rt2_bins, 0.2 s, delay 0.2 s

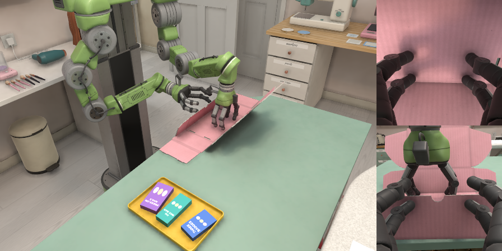R 420 6 886, 100 -1 -7, -1 -100 0, 74, tips 18 -45 147, 18 46 147, -18 46 146, -18 -45 147. L 522 28 817, 0 -1 -100, 1 100 -1, 70, tips 18 43 146, 18 -43 147, -18 -43 146, -18 43 146. Base. Camera 1055 -881 1517, -52 64 -57, 79 61 -3

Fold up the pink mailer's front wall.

0 135 128 123 128 128 128 106 128 128 128 128 128 128 128 128 128 128 128 128 128 128 128 128 128 128 111 128 128 128 128 127 128 128 128 128 128 128 128 128 128 128
